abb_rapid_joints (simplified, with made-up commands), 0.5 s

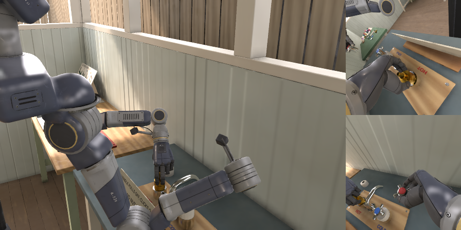R joints 53 30 -9 88 60 -97 -2, 481 -347 220, 8 71 -70, 99 -11 0, 12, tips 15 28 124, 15 64 125, 6 45 62, -10 43 55, -22 42 51. L joints 2 54 -55 51 79 -88 -89, 470 -48 92, 0 -2 -100, 58 81 -1, 32, tips 16 -23 124, 25 -70 125, 6 -71 125, -10 -43 56, -22 -42 51. Torso joints 710. Base. Camera -198 -841 740, 64 69 -35, 73 -68 0
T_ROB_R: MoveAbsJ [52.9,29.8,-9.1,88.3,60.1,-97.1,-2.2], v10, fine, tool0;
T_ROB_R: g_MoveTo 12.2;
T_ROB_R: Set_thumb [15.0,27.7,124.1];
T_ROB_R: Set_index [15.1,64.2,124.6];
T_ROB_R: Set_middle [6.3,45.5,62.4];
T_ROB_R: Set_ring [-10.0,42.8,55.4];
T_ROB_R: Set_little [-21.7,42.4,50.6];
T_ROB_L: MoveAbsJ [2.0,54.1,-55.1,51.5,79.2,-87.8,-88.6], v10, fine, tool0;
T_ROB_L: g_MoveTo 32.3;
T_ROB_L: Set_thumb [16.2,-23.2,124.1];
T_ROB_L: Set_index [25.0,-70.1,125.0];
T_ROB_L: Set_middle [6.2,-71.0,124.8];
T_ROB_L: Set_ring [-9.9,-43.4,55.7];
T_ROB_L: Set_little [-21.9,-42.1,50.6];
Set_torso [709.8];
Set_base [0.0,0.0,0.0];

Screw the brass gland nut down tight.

T_ROB_R: MoveAbsJ [52.9,29.8,-9.1,88.3,60.1,-97.2,-2.2], v10, fine, tool0;
T_ROB_R: g_MoveTo 0.2;
T_ROB_R: Set_thumb [19.7,66.0,106.8];
T_ROB_R: Set_index [23.4,27.3,104.7];
T_ROB_R: Set_ring [-10.3,42.3,54.9];
T_ROB_R: Set_little [-21.2,42.4,50.9];
T_ROB_L: MoveAbsJ [-2.5,57.7,-55.3,44.0,81.1,-92.9,-100.3], v60, fine, tool0;
T_ROB_L: g_MoveTo 17.5;
T_ROB_L: Set_thumb [16.4,-59.2,110.1];
T_ROB_L: Set_index [22.0,-51.4,119.1];
T_ROB_L: Set_middle [5.5,-53.4,118.5];
T_ROB_L: Set_ring [-10.2,-42.8,56.0];
T_ROB_L: Set_little [-21.2,-41.3,51.2];
Set_base [0.1,0.0,0.0];
